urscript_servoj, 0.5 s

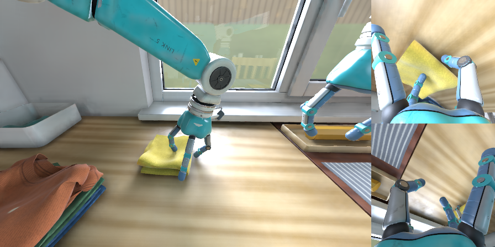R joints 83 73 -85 128 91 -75 -6, 361 -256 147, -1 1 -100, 20 98 0, 45, tips 0 -30 123, 96 0 109, 0 29 123, -93 0 111. L joints 96 4 -108 64 -79 71 -22, 452 -1 22, 3 25 -97, -12 -96 -25, 47, tips 0 30 123, 96 0 108, 0 -30 124, -96 0 108. Torso joints 399. Base. Head 0 30. Camera 168 0 275, 87 0 -50, 0 -100 0
servoj([1.4560, 1.2719, -1.4829, 2.2384, 1.5811, -1.3035, -0.1097]) # right
rq_move(163) # right
set_thumb([0.000, -0.030, 0.123]) # right
set_index([0.096, 0.000, 0.109]) # right
set_middle([0.000, 0.029, 0.123]) # right
set_ring([-0.093, 0.000, 0.111]) # right
servoj([1.6711, 0.0693, -1.8919, 1.1087, -1.3814, 1.2451, -0.3759]) # left
rq_move(160) # left
set_thumb([0.000, 0.030, 0.123]) # left
set_index([0.096, 0.000, 0.108]) # left
set_middle([0.000, -0.030, 0.124]) # left
set_ring([-0.096, 0.000, 0.108]) # left
set_torso([0.399])
set_base([0.000, 0.000, 0.0000])
set_head([-0.0001, 0.5245])

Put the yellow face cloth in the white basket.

servoj([1.4560, 1.2713, -1.4830, 2.2373, 1.5814, -1.3036, -0.1103]) # right
set_middle([0.000, 0.028, 0.123]) # right
set_ring([-0.096, 0.000, 0.109]) # right
servoj([1.6611, 0.0648, -1.8959, 1.1021, -1.3870, 1.2369, -0.3797]) # left
rq_move(159) # left
set_index([0.097, 0.000, 0.108]) # left
set_middle([0.000, -0.031, 0.123]) # left
set_ring([-0.097, 0.000, 0.108]) # left
set_base([0.000, 0.000, 0.0004])
set_head([-0.0001, 0.5233])
